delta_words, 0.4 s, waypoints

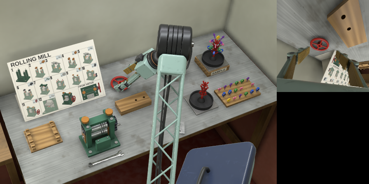R -13 1537 1472, -61 77 20, -33 -1 -94, 122. Base. Camera 1611, 3 74 67, 100 -4 0

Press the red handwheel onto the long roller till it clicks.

R right 2 down 10 away 17 tipaway 3 cw 15 tipleft 4 B500500500
